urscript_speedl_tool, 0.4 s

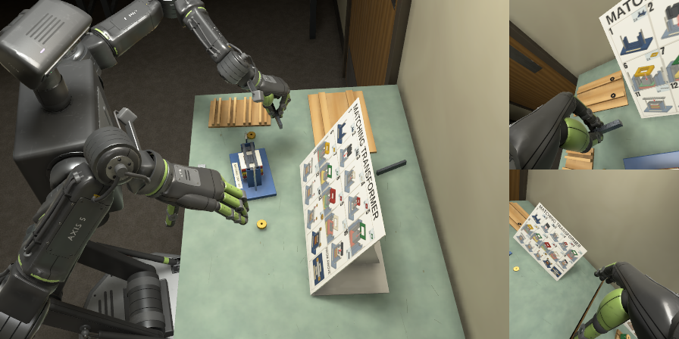R -130 735 522, 0 100 0, 98 0 22, 96, tips 15 -12 123, 21 106 124, 4 106 125, -13 107 122, -28 104 102. L -5 1066 1095, 1 100 0, -91 1 -42, 3, tips 14 -35 125, 24 -52 126, 6 -56 125, -10 -43 56, -22 -42 51. Base. Camera 1234, -5 77 64, 100 6 0

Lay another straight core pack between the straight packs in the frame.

speedl(in_tool([-0.001, 0.000, 0.000, 0.00, 0.00, 0.00]), a=5) # right
rq_move(0) # right
set_thumb([0.000, 0.000, 0.000]) # right
set_index([0.000, 0.000, 0.000]) # right
set_middle([0.000, 0.000, 0.000]) # right
set_ring([0.000, 0.000, 0.000]) # right
set_little([0.000, 0.000, 0.000]) # right
speedl(in_tool([0.081, 0.177, 0.004, 0.01, 0.02, 0.17]), a=5) # left
rq_move(255) # left
set_thumb([0.005, -0.003, 0.002]) # left
set_index([0.000, 0.000, 0.000]) # left
set_middle([0.000, 0.000, 0.000]) # left
set_ring([0.000, 0.000, 0.000]) # left
set_little([0.000, 0.000, 0.000]) # left
set_base([0.000, 0.000, 0.000])
